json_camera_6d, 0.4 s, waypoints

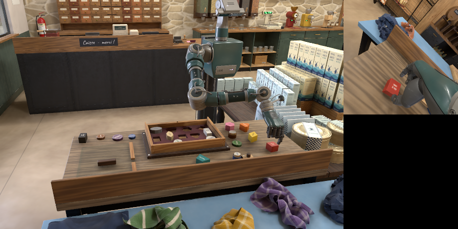R 497 117 1321, 0 92 39, 35 37 -86, 34, tips 15 13 125, 15 81 126, 6 43 74, -10 40 66, -22 39 60. Base. Camera 699, 1 -92 -40
{"arm": {"position": [0.497, 0.117, 1.321], "rotation": [0.937, -0.134, 0.323, 0.350, 0.369, -0.861], "gripper": 0.034, "thumb": [0.015, 0.013, 0.125], "index": [0.015, 0.081, 0.126], "middle": [0.006, 0.043, 0.074], "ring": [-0.010, 0.040, 0.066], "little": [-0.022, 0.039, 0.060]}, "base": [0.000, 0.000, 0.000]}

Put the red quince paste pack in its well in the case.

{"arm": {"position": [0.497, 0.142, 1.333], "rotation": [0.937, -0.135, 0.321, 0.348, 0.378, -0.858], "gripper": 0.009, "thumb": [0.016, 0.024, 0.124], "index": [0.016, 0.070, 0.125], "middle": [0.006, 0.043, 0.073], "ring": [-0.010, 0.041, 0.065], "little": [-0.021, 0.039, 0.059]}, "base": [0.000, 0.000, 0.000]}
